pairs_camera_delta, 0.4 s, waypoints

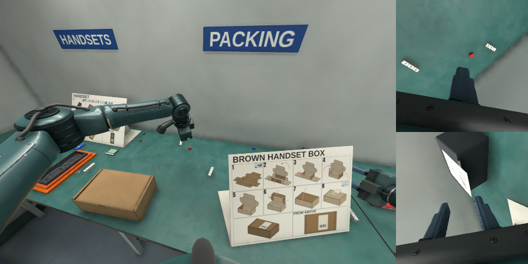R 579 161 532, -19 -24 95, -15 97 21, 44. L -61 27 609, 1 54 84, -31 -80 52, 0. Base. Camera 549, 0 -82 -57

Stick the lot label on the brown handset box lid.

R: position x=+0 y=-1 z=+49 rotation rx=+6.4 ry=+1.2 rz=-2.2 | L: position x=+0 y=+0 z=+0 | base forward=+0 left=+0 turn_left=+0.0
